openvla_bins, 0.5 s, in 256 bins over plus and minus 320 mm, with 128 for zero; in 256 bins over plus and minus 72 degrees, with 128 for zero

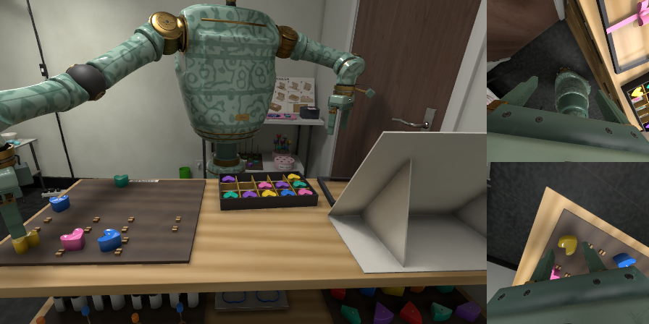R -437 119 484, -1 93 37, -70 -27 66, 52. L 345 -123 925, -3 93 37, -66 26 -71, 110. Base. Camera 366, 2 -93 -37

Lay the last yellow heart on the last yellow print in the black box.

127 128 127 128 128 128 122 128 128 128 128 128 128 255 128 128 128
